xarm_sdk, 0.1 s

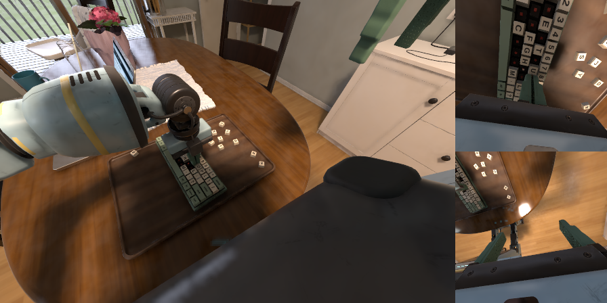R 329 -373 346, 0 0 -100, 0 -100 0, 110. L 484 -74 53, 0 0 -100, 12 -99 0, 2. Base. Camera 211 -36 428, 53 -29 -79, -48 -88 0
right.set_servo_cartesian([329.0, -372.6, 346.1, 180.0, -0.1, 0.0])
right.set_gripper_position(850)
left.set_servo_cartesian([483.6, -74.2, 52.6, -180.0, 0.0, 6.6])
left.set_gripper_position(19)
base.move(0.0, 0.0, 0.0)

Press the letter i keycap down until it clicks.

right.set_servo_cartesian([329.8, -373.0, 345.5, 180.0, 0.0, 0.0])
left.set_servo_cartesian([483.6, -74.2, 38.6, -179.9, 0.2, 6.6])
left.set_gripper_position(48)
base.move(0.0, -0.1, 0.0)
